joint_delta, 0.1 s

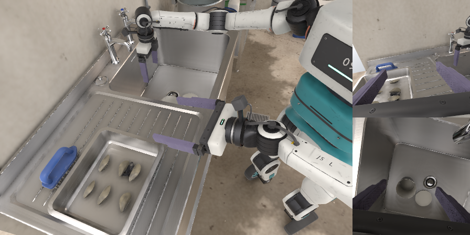R joints 50 59 -23 59 -125 101 -156, 481 -609 310, 5 -4 -100, -64 -77 0, 128. L joints 99 21 -106 103 6 -28 -84, 567 -150 509, 60 -77 -22, -79 -62 0, 128. Torso joints 392. Camera 677 205 982, -21 -58 -79, -90 43 -8

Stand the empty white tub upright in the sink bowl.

done
